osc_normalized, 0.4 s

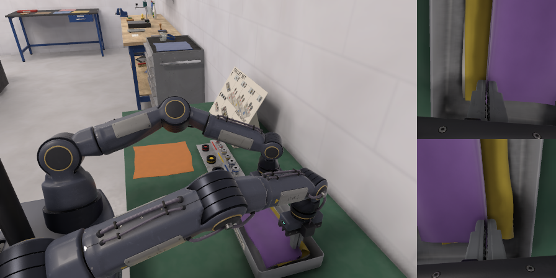R 671 -97 898, 0 1 -100, 100 3 0, 2. L 665 94 900, 0 0 -100, -100 -3 0, 2. Base. Camera 261 -570 1596, 25 82 -51, 96 -29 0

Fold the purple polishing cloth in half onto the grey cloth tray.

[0.069, 0.004, -0.039, 0.000, 0.000, 0.000, 1.00, 0.067, -0.002, -0.037, 0.000, 0.000, 0.000, 1.00, 0.000, 0.000, 0.000]
